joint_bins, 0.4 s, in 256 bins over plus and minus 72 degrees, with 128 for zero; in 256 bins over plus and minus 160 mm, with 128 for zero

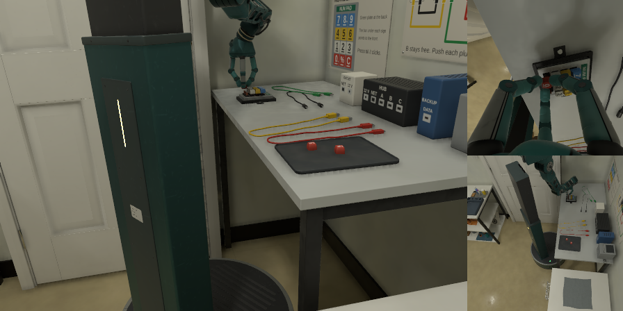R joints -20 16 68 40 -80 93, 427 201 62, 0 0 -100, 20 -98 0, 15, tips 0 -14 152, 15 8 152, -14 8 152. Torso joints 837. Base. Camera -521 -652 269, 67 65 -36, 68 -73 -4

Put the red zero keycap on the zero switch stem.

128 128 127 128 129 127 1 128 128 128 128 128 128 128 128 128 128 128 128 128
